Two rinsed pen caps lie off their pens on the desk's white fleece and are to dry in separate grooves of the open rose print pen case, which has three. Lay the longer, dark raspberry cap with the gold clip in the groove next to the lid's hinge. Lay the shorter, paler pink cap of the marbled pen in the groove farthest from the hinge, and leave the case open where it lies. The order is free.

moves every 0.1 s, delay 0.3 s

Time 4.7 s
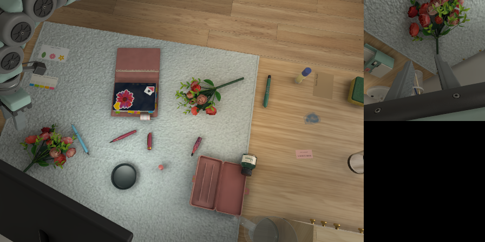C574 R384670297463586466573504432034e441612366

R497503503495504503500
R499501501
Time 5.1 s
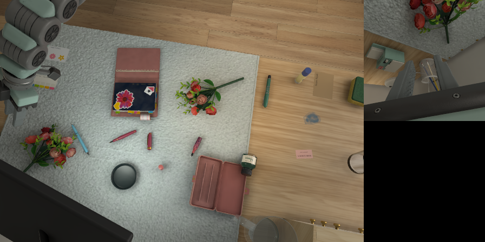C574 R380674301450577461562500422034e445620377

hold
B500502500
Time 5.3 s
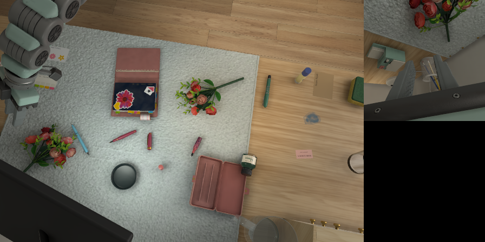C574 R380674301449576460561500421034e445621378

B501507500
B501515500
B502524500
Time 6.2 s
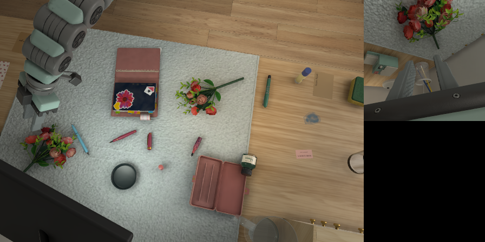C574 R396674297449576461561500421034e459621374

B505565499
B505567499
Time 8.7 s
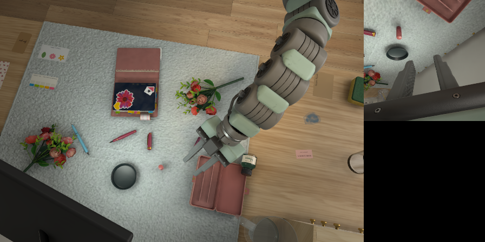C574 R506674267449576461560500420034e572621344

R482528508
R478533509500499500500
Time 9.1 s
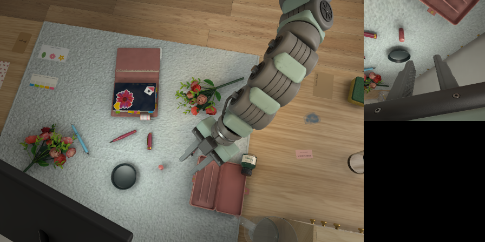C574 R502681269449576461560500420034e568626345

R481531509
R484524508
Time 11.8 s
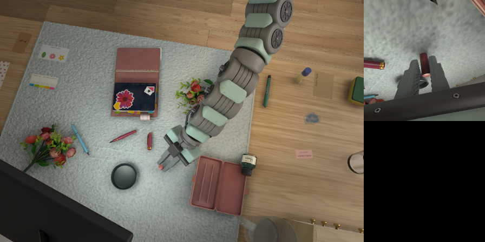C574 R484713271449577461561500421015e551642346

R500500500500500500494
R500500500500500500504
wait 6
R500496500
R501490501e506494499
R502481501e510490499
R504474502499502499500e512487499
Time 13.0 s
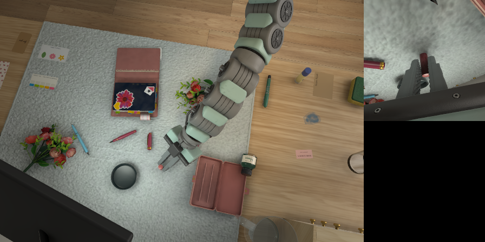C574 R484713271449577461561500421015e551642346

R508470500493510495500e517481498
R514474497486519489500e521477495
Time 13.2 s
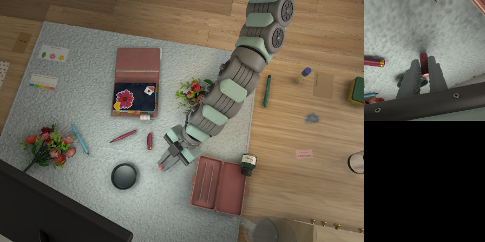C574 R485710271450577460562500421015e553640345

R517484495480526484500
R518494493477530481500
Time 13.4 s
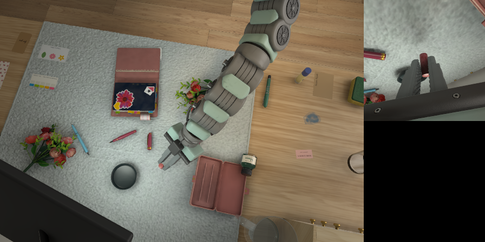C574 R486704272450577460560497420015e556636345

R519499492476532480500e513489497
R518499492476532479500e509496502
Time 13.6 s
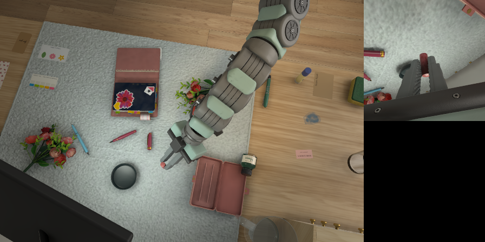C574 R489699271451577459545482413015e560632344

R518499494477532479500e507500505
R519500495478532478500e507500506
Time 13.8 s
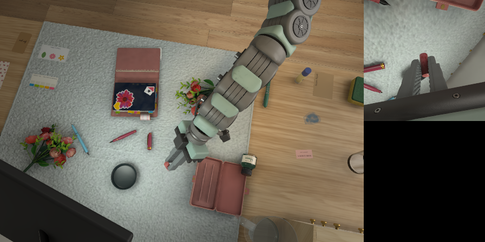C574 R493698270453577457520462410015e563629343

R519501495478532477500e507500505
R518501495478532477500e507500505
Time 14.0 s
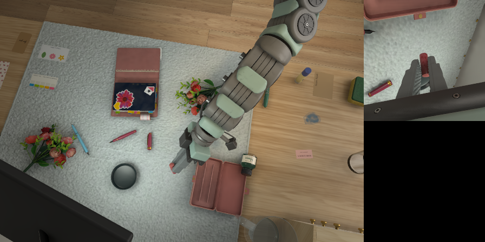C574 R497698268454576455493446416015e565628344

R518500495479532477500e506501506
R518500496479531476500e506500506
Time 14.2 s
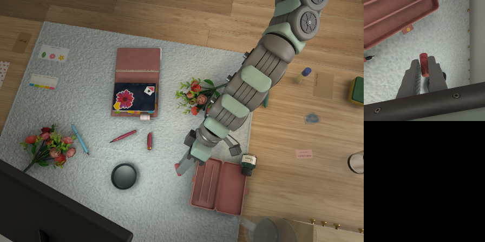C574 R500698267455576454472439426015e566628344

R517500496480531476500e506499506
R517501496482530476500e505498502
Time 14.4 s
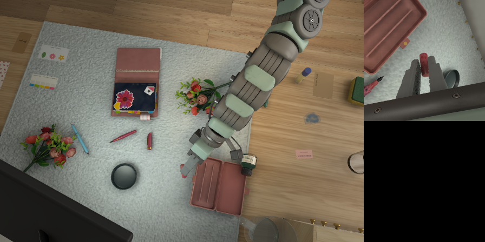C574 R505698266457576451441436452015e568629346

R516505496485525480500e507495500
R515508497488520484500e506498501
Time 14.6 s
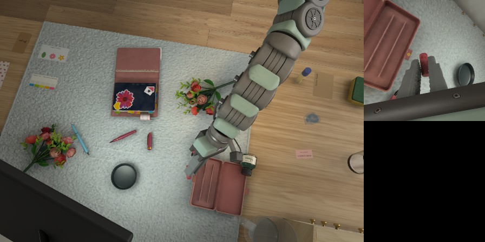C574 R508698265459576449422442477015e569628347

R513509497492513489500e502504502
R509507497495507494500e500506503
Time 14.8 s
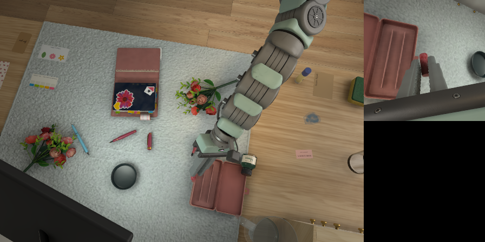C574 R512698264461576448411455501015e570627347

R505505498498503497500e500504502
hold
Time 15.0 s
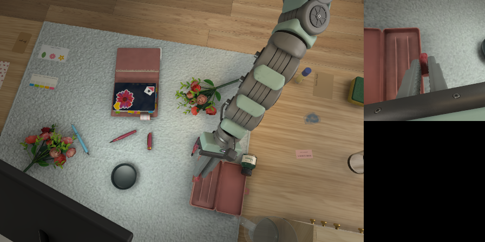C574 R515700264462576447408465516015e571628347

hold
R500500500500500500500
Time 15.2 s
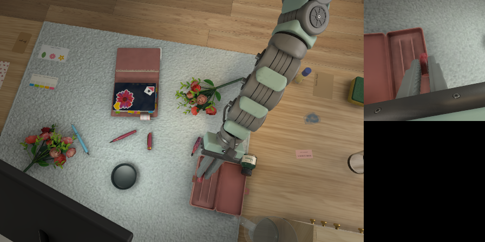C574 R517702263462576447407469521015e571629348

hold
hold
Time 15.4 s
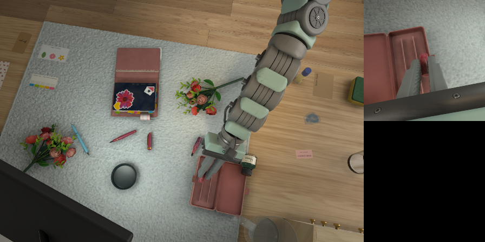C574 R517702263463576447407469521015e571629348

R499501500
R499504500
R498507500
R498510500
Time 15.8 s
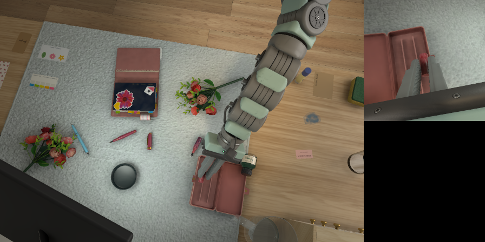C574 R517702263463576447407469521015e571629348

R498510500
R499510501e498502497
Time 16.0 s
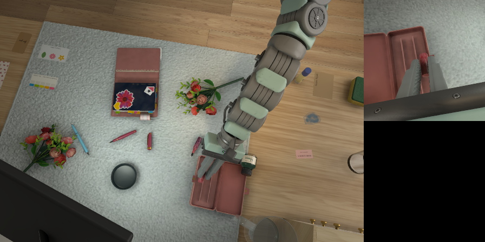C574 R516703263463576447407469521015e570630348

R499509501e500499496
R501506500500500500510e501498496
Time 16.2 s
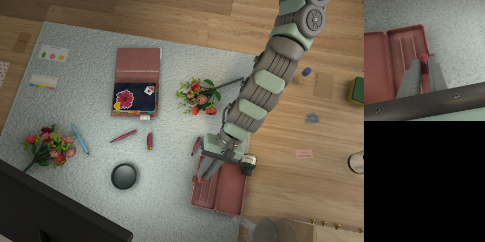C574 R516705263463576447407469521015e569632348

R500502499500500500507
hold
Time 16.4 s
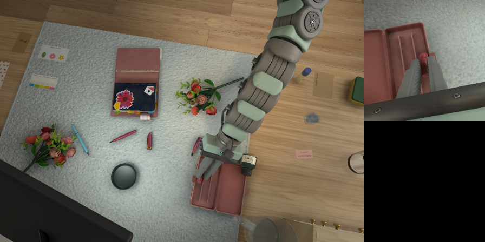C574 R515707263462576447407469521015e569631347

hold
hold
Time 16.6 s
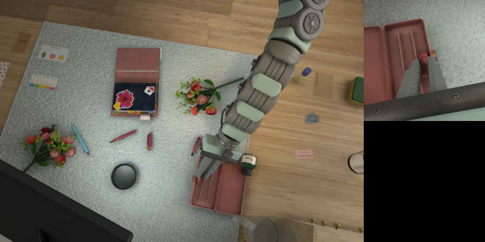C574 R516709263462576447407469521015e570631346

hold
hold
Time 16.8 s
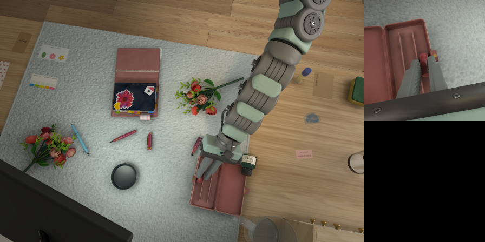C574 R516709263463576447407469521022e569631346

hold
R499496501
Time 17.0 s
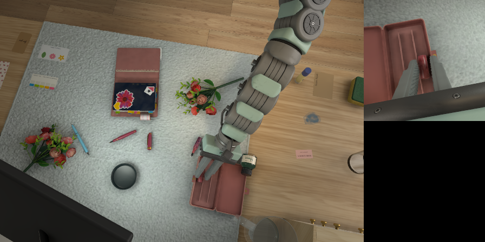C574 R516709263463576447407469521022e569631346

R497492502500500500512
R492486505500499499500
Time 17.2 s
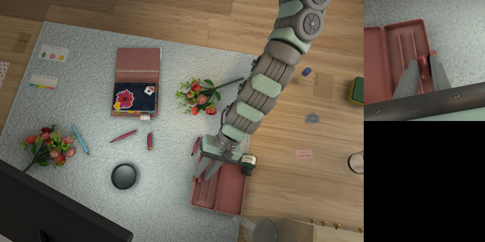C574 R516708263463576447407469521022e569631346

R485484509500499497500
R474489517500498495500
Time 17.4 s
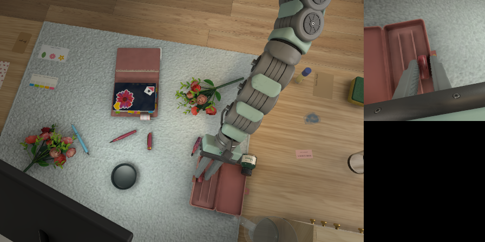C574 R515707263463576447407469521022e570630346

R467497522500496494500
R461501525499495493500
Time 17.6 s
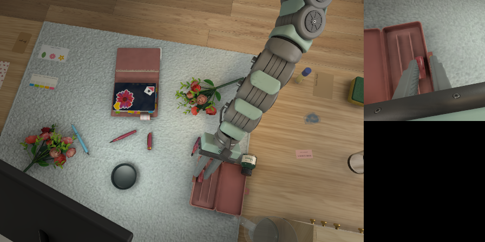C574 R514704264464577447407471520024e569629347

R460502524499495492500
R460503524500494491500
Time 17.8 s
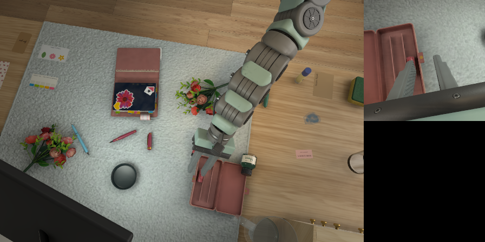C574 R509702267467578446406474520034e567629348

R460503525500494491500e447519513
R461503525499494491500
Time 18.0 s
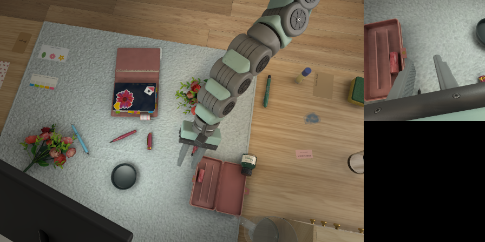C574 R501703272473579445404478516034e560634352

R464504524499495491500
R469503520500496492500
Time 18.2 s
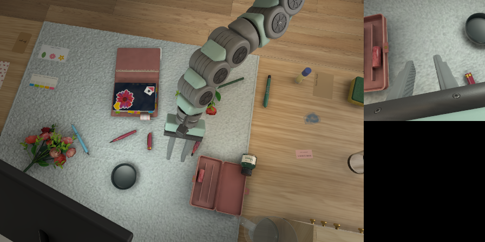C574 R491703279482580443402486511034e544640356

R475503517500497494500
R484502512500498496500
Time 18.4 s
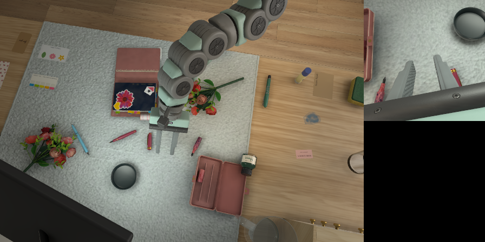C574 R482704284489580442401492507034e534643358

R490501507500498498500
R495500503500499499500
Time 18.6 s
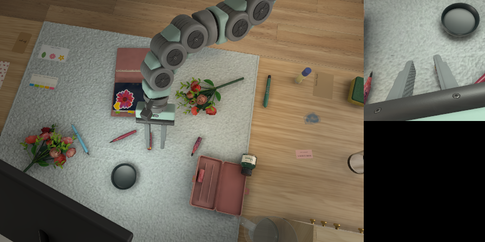C574 R476705288495581441400497505034e527644359

R497499501
hold
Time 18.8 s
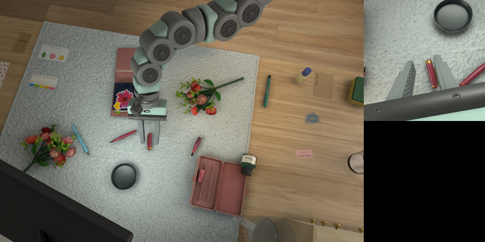C574 R473705291498581441400499503034e523644360

hold
hold
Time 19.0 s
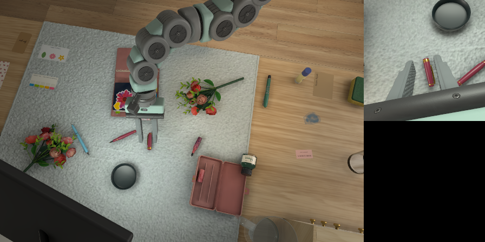C574 R472705291498581441400500503034e523644360

hold
hold
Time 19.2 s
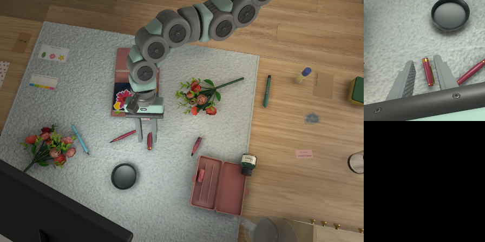C574 R472705291498581441400500503034e523644360

R500500499
hold
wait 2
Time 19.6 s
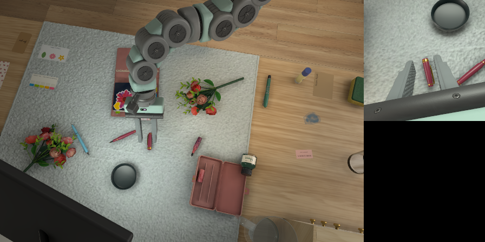C574 R472705291498581441400500503034e523644360

R499503498
R499507497
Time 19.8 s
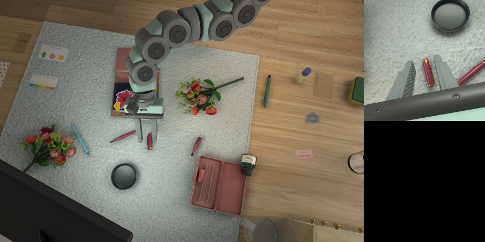C574 R472705291498581441400500503034e523644360

R500512494
R502517492
R502520491501499500500
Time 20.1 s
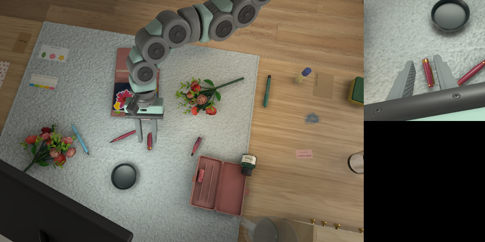C574 R472705291498581441400500503034e522644359

R500518492
R500513493500500500500
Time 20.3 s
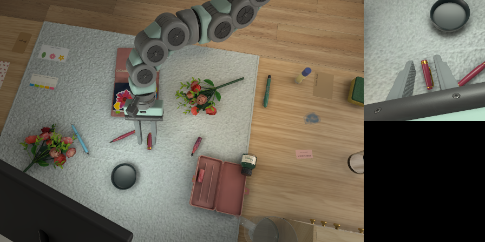C574 R472709289498581441400500503034e521645359

R501509496
R499504498
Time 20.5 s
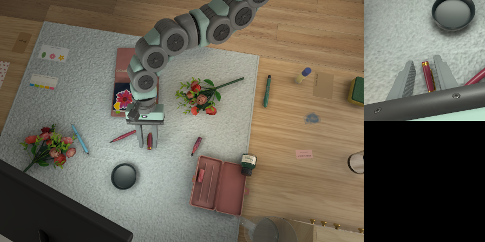C574 R472712287499581441400500502034e521646358

hold
hold
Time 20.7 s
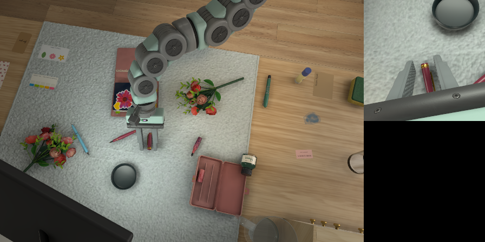C574 R472715286499581441400500502034e520647357

R500499500500500500475
hold
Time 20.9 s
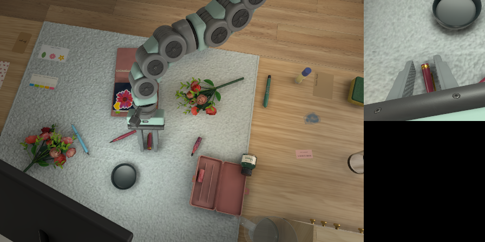C574 R472716285499581441400500502034e520647357

hold
hold
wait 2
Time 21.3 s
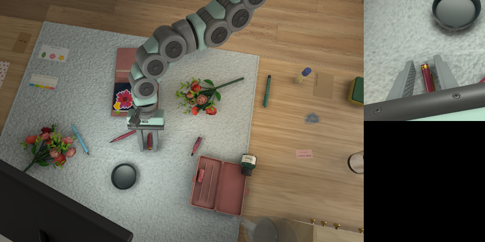C574 R472716285499581441400500502034e520647357

hold
hold
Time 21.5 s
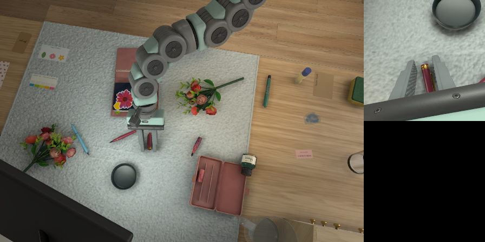C574 R472716285499581441400500502020e520647357

hold
R500500500500500500496
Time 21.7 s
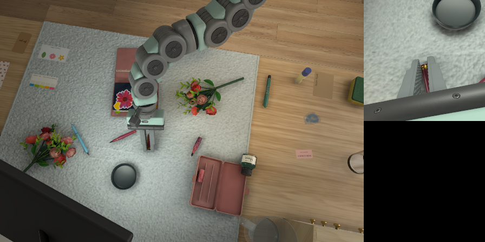C574 R472716285499581441400500502013e520647357

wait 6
R500496499
R501490499
R503480498
R507472495499500500500e510492498
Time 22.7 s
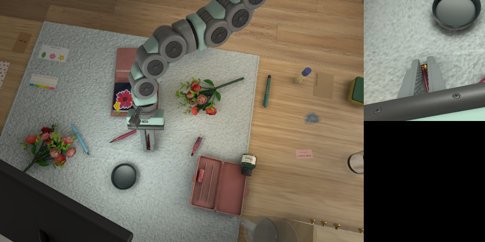C574 R472716285499581441400500502013e520647357

R519470488498501501500e522491497
R530472481496503502500
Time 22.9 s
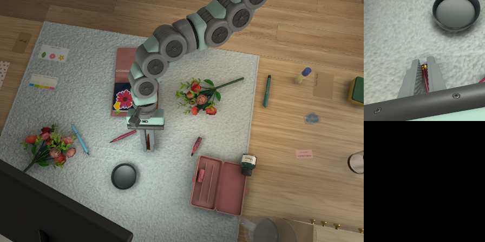C574 R472714285499581441400500502013e520646357

R541484475495504502500
R544493472494505503500
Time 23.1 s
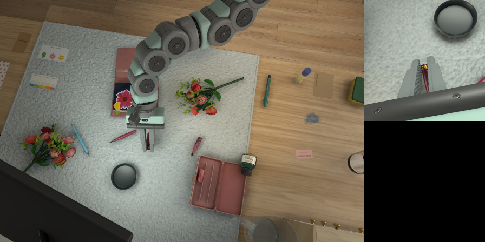C574 R473708284498580441400500502013e522644356

R548499470494505503500
R549500470493505504500
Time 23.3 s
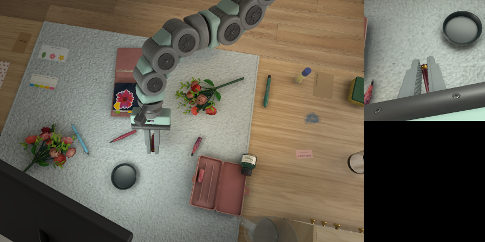C574 R479702280496579439400498504013e529642355

R547499470493505504500
R546499470493505504500e540491498
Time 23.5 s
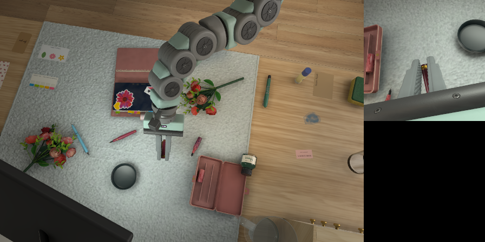C574 R488700275492576436400497508013e539641354

R546500470493504503500
R545502472494504503500
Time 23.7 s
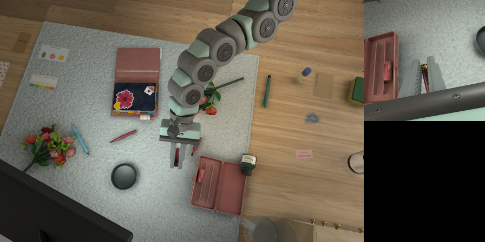C574 R501700267487573432401494512013e554637352

R539504477495504503500
R531507481496502502500
